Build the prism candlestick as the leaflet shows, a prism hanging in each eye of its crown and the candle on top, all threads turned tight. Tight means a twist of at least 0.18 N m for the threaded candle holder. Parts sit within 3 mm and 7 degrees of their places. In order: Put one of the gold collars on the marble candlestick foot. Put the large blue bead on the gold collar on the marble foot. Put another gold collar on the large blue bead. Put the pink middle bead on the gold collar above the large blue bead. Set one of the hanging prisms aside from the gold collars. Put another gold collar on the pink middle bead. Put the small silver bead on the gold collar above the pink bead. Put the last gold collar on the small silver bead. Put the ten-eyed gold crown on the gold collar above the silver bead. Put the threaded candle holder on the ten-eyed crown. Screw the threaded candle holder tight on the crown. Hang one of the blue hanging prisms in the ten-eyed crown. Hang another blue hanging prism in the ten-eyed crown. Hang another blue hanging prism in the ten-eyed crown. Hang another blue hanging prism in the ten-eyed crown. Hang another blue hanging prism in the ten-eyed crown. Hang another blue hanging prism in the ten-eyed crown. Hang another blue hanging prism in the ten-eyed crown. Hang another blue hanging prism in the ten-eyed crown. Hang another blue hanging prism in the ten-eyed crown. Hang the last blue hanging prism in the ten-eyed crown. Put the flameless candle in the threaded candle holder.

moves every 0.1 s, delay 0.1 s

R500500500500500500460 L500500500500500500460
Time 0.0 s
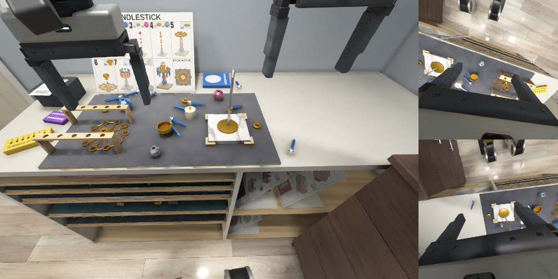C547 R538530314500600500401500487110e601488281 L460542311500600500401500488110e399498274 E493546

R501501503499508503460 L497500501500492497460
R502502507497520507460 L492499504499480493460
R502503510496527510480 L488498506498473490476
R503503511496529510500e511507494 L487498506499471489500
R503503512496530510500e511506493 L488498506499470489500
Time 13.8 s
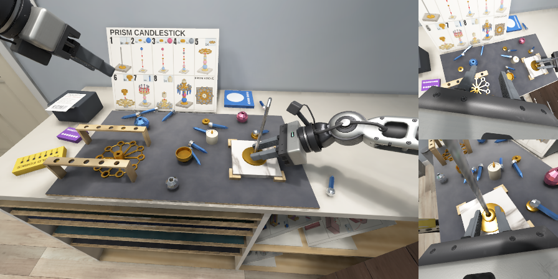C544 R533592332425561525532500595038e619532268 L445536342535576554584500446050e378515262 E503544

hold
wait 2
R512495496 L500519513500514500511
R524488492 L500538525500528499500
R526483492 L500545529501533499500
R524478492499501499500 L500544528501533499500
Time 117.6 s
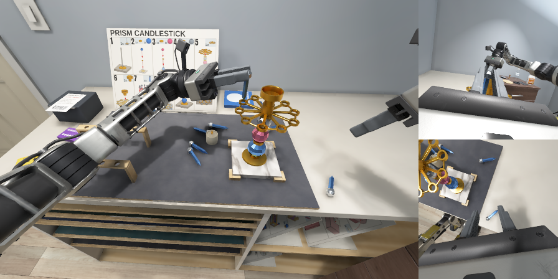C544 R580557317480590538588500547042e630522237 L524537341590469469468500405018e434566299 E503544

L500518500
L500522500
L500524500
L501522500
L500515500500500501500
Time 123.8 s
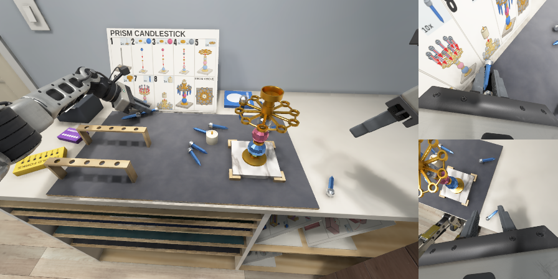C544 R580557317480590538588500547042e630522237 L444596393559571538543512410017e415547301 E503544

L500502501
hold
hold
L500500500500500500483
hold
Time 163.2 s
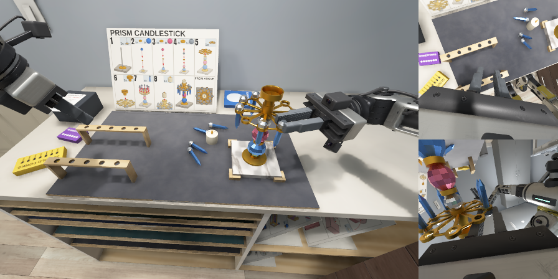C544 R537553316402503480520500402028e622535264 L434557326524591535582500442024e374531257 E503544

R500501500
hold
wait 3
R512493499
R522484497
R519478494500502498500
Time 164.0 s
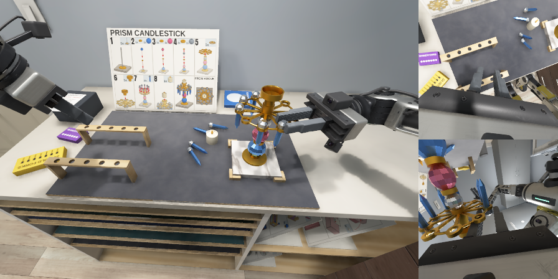C544 R539552316402503480520500402024e622535263 L434557326524591535582500442024e375531256 E503544

R507477492499503494500
R485473495497506486500
R466471500495509480500e499472500
R458476504495510478500
R457486508495510477500
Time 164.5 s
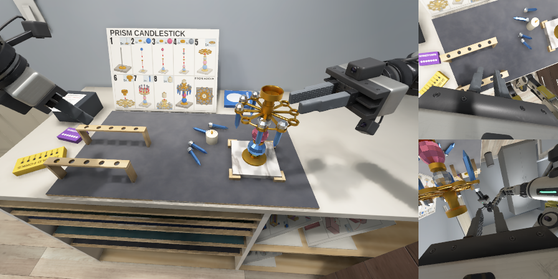C544 R536538314403522489510493401024e625525257 L434557326524591535582500442024e374531257 E503544

R456500515495510477500
R455512520495510477500
R455520522495511478500
R456524523495511478500
R460528524495511477500e438459531
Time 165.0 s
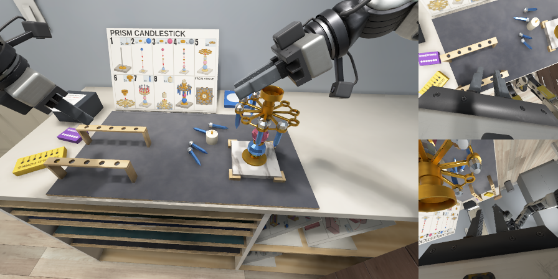C544 R512539323421561502486484402024e610505274 L434557326524591535582500442024e374531256 E503544

R465533524495511477500e432465526
R473540523495510477500e431479523
R479547523495510477500e432493522
R483550523496511477500
R485551522495511477500
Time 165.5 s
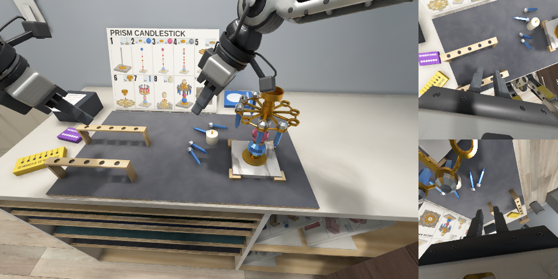C544 R494559336455589507460487409024e573491289 L434557326524591535582500442024e374531257 E503544

R487551521495510477500
R488550519495509479500
R490547513497507485500
R494542507499504492500
R498527502
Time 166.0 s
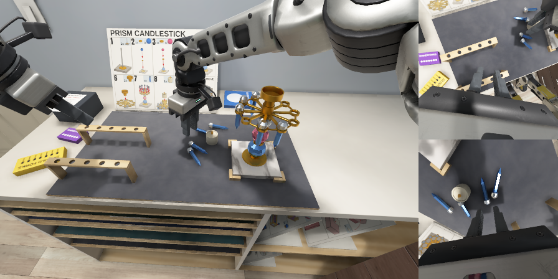C544 R487584346491600504443498418024e539507296 L434557326524591535582500442024e375531256 E503544

R499510500
hold
hold
R500509500
R501515500500499500500
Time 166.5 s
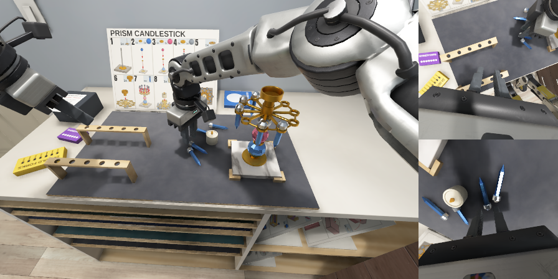C544 R486593347496600503441500419024e536512297 L434557326524591535582500442024e374531256 E503544

R500514500
R500509501
R500505500
R500503500
hold
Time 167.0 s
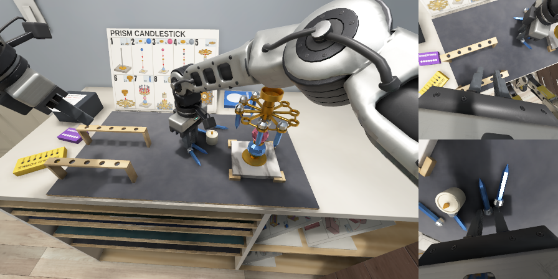C544 R486599347496600503442500419024e535516298 L434557326524591535582500442024e374531256 E503544

hold
R500500499499500500485
hold
hold
hold
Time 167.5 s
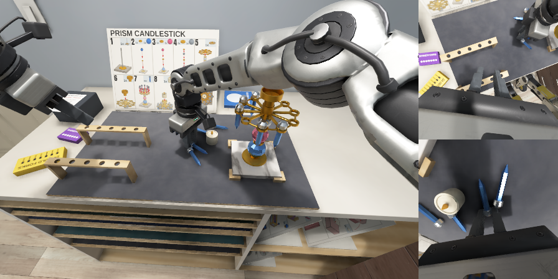C544 R486599347496600503442500419018e535516298 L434557326524591535582500442024e374531256 E503544

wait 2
R500482501
R500463502501500502500
R499452507502497509500e525476499
R498447512503493517500e539481502
R498444515504490521500e541484501
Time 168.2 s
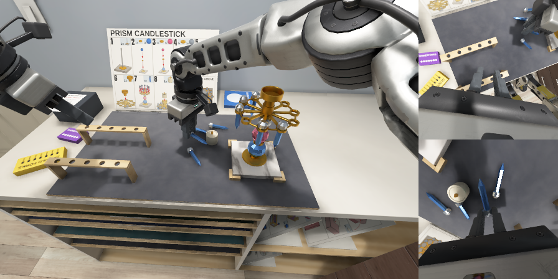C544 R486586349490599504444498417018e540509297 L434557326524590535582500442024e375531257 E503544

R498444515505490522500
R501446514505491522500
R506447512504491521500
R516452507504490521500
R527458503504490522500
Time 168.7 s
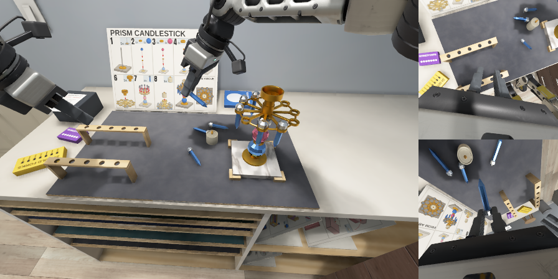C544 R487555356450586507463486408018e561503297 L434557326524590535582500442024e374531256 E503544

R536463499504490522500
R541466496504490521500
R544469493504491521500
R545473491504491522500
R546482488504490522500
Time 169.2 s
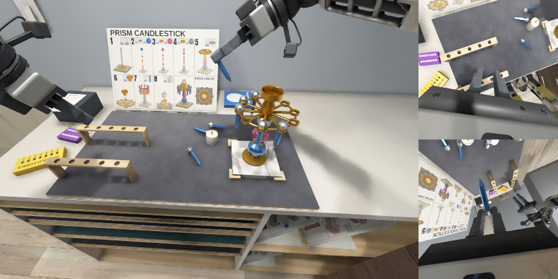C544 R507534355419558502487485402018e588510292 L434557326525590535582500442024e374531256 E503544

R547491484505490521500
R548500480505490521500
R549505478504490521500
R547509478504490521500
R542512480504490520500
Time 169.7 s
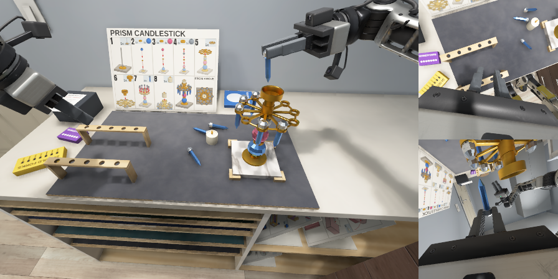C544 R534529345403521489510494401018e607526283 L434557326525590535582500442024e374531256 E503544

R527516487502494512500
R511518495
R502512499
R500505500500499500500
hold
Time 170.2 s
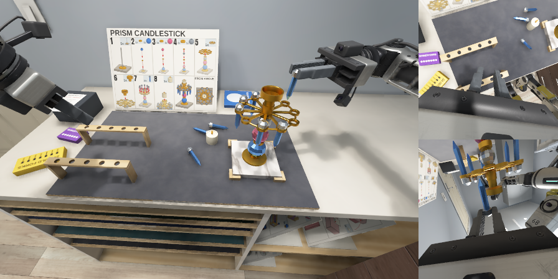C544 R547536339402503481519500402018e611536278 L434557326524591535582500442024e374531256 E503544

hold
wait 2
R499500500
hold
R499500501
hold
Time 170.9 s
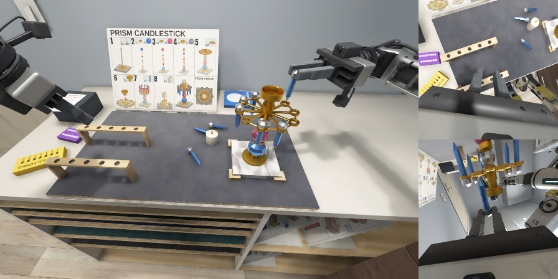C544 R546537339402503480520501402018e611536279 L434557326524591535582500442024e374531256 E503544

R500500500
hold
R500502500
R500505500499500500500
R500508500
R500511499
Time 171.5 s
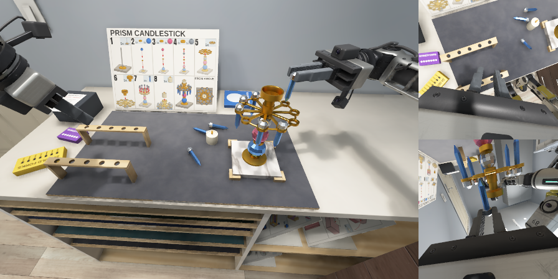C544 R546538340402503480520500402018e611536279 L434557326524591535582500442024e374531256 E503544

R500515500
R500520500e499504500
R500524500
R500524500
R500520500
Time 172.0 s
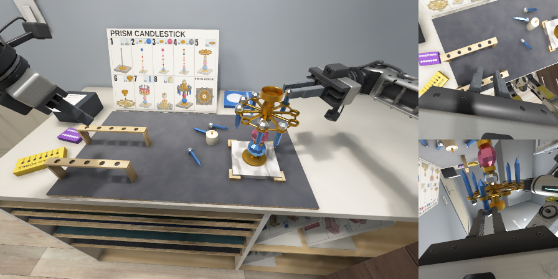C544 R546547339402503480520500402018e610540279 L434557326524591535582500442024e374531256 E503544

R500510500500500499500
R500504500500500499510
R501501500500500500506
hold
hold
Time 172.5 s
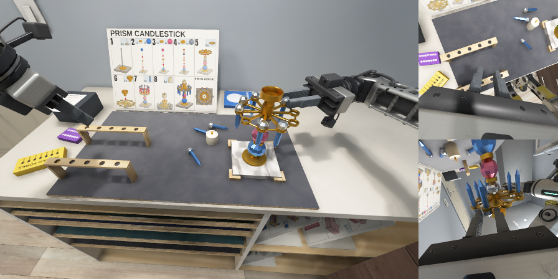C544 R546553339402503480520499402024e609542279 L434557326524591535582500442024e374531256 E503544

hold
hold
R512490503
R522480505501499499500
R512475503506495498500
R493473499511489496500
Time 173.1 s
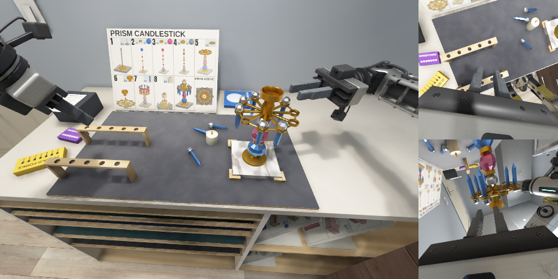C544 R552547341402505479521501402024e609540280 L434557326524591535582500442024e374531256 E503544

R475470497516483493500
R464469495520478491506
R459472494522477491500
R459478495521478491500
R466490496517482493500
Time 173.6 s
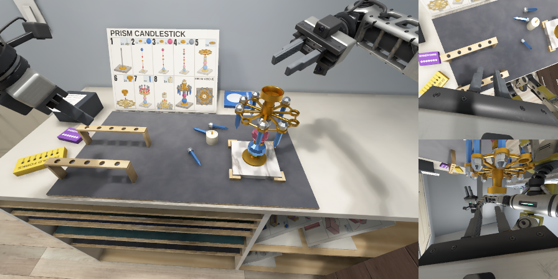C544 R536532338418531452556527422030e593527293 L434557326524591535582500442024e374531256 E503544

R473501497513486495500e467482510
R477506499511489495500e471479506
R476507499511488495500e466474502
R468516498515484494500e457477503
R460526499520480492500e449489503
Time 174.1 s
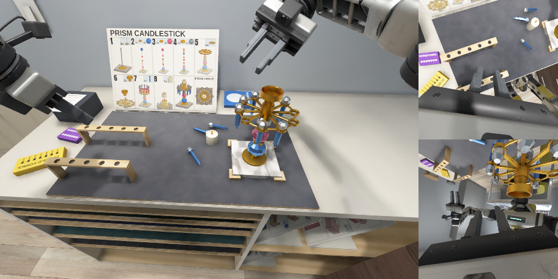C544 R520533337438553442578536449030e572514299 L434557326524591535582500442024e374531257 E503544

R461536500522478491500
R466542501522477490500
R471547502522477490500
R474551502522477491500
R476552503522477491500
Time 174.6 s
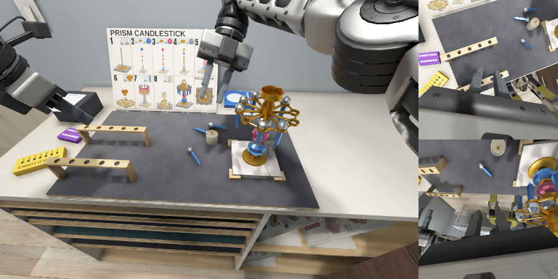C544 R502552337471581449595532497030e547512300 L434557326524591535582500442024e374531256 E503544

R477551504523478491500
R476551504523478491500e484505498
R477550505521479492500e484514499
R482547504515485495500e487519501
R490541502508492497500e494522501
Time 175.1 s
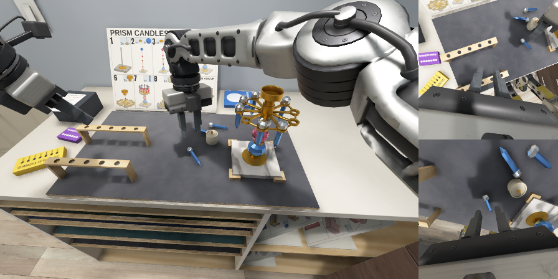C544 R488584340504599484587504549030e537516298 L434557326524591535582500442024e375531256 E503544

R496525500503497499500e498515501
Re501506501
hold
hold
hold
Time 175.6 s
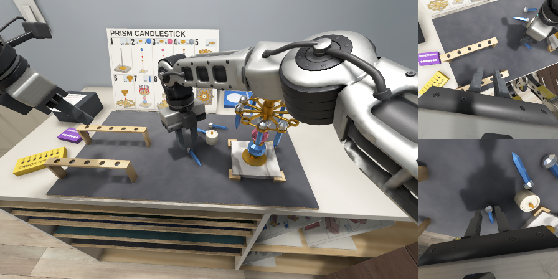C544 R486593340507599489584500554030e535522299 L434557326524591535582500442024e374531256 E503544

hold
R500508500500501500500
R501515500
R501514499500501500500
R501509499
R501505500
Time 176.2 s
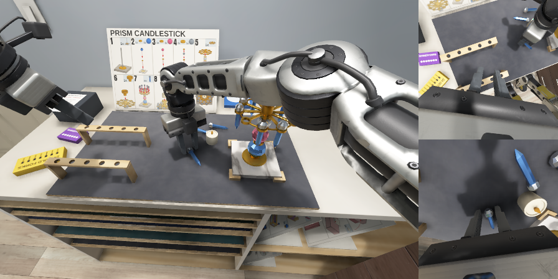C544 R487598340506599489585500552030e535525299 L434557326524591535582500442024e374531256 E503544

R500503500
hold
hold
R500500500500500500480
hold
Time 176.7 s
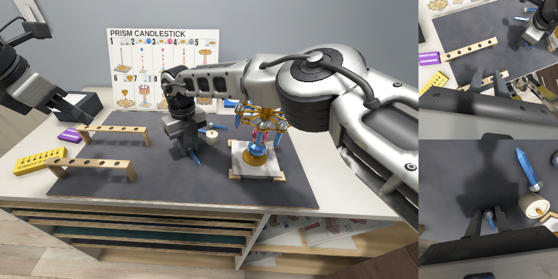C544 R487599340507599489585500552030e535526299 L434557326524591535582500442024e374531256 E503544

hold
hold
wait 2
R501481501501499501500
R503462501502498502500
R509456499506497505500
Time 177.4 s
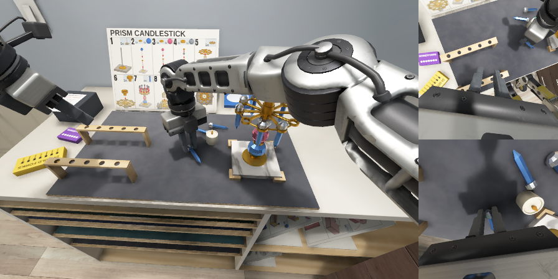C544 R487593340506599491585500553018e536524299 L434557326524591535582500442024e375531256 E503544

R515459497509497509500
R519457496512496512500
R521452495513495514500
R522447494514495515500
R522446494514495515500
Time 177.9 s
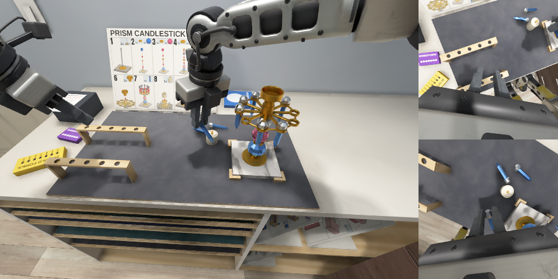C544 R496568338485598512580505560018e562502297 L434557326525590535582500442024e374531256 E503544

R522446494514495515500e555479472
R523446495514495515500
R523445494514495514500
R524445494515495514500
R525448494515495515500
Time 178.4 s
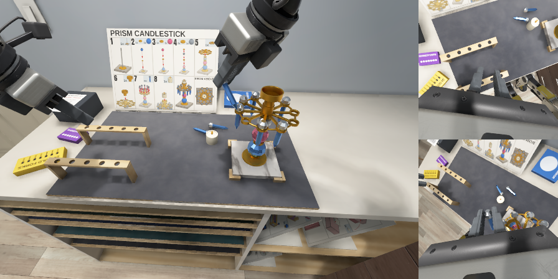C544 R508540335459585534573508568018e593492281 L434557326525590535582500442024e374531256 E503544

R528454493514495515500
R535464493514495515500
R543478493515495515500e544533459
R548494494515495515500
R546510496514495515500
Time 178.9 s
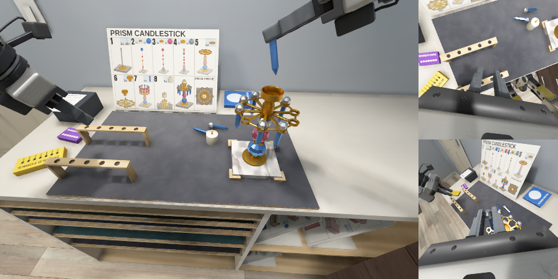C544 R526518331434557550564506577018e618503261 L434557326525590535582500442024e374531256 E503544

R539522500513496514500
R529527502512496512500
R522529503511496510500
R517529504509498507500
R511527503
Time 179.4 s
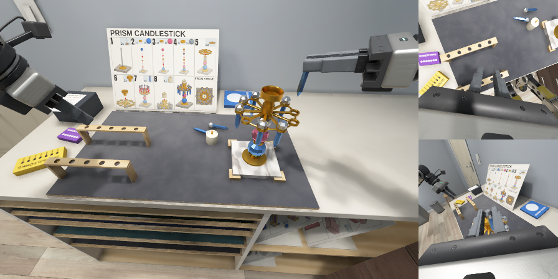C544 R547530331419524554556501583018e630526242 L434557326524590535582500442024e374531256 E503544

R505520501
R501509500
R500502500
hold
hold
R499502500501500501500
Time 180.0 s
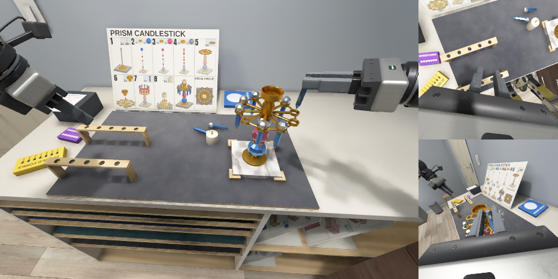C544 R549537331419522555556500583018e630529239 L434557326524591535582500442024e374531256 E503544

R499505500
R500509500
R500513499
R500518500
R500522500
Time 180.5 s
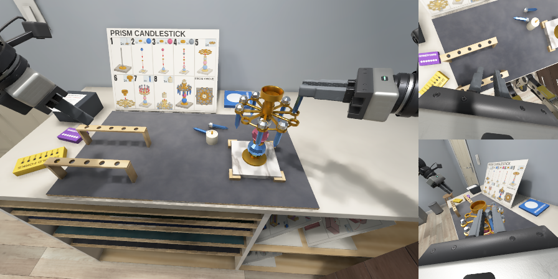C544 R548541331419520555556500583018e630530239 L434557326524591535582500442024e374531256 E503544

R500524500
R500523500
R500515500
R500507500500499500510
R500502500500499500506
